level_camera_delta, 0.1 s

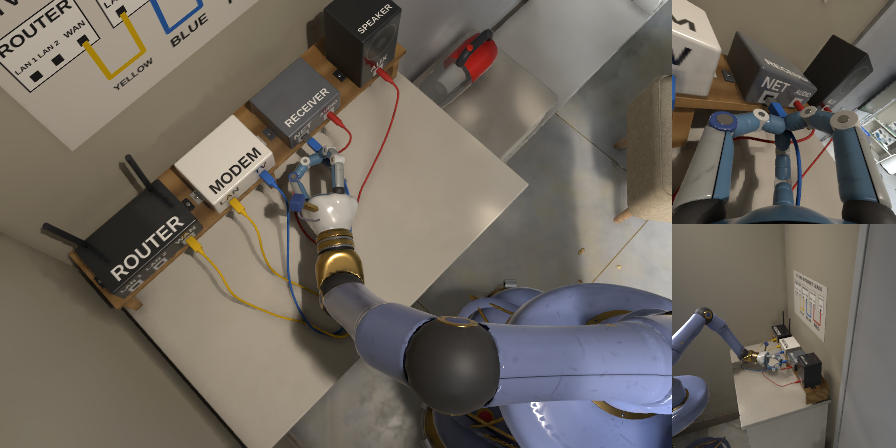R -32 892 392, -14 5 99, 99 -7 15, 2, tips 0 -7 130, 9 4 132, -9 3 132. Camera 996, -1 96 28, 100 1 0

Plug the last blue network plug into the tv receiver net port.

R498501504500500500498t500504498i489495492m511496492
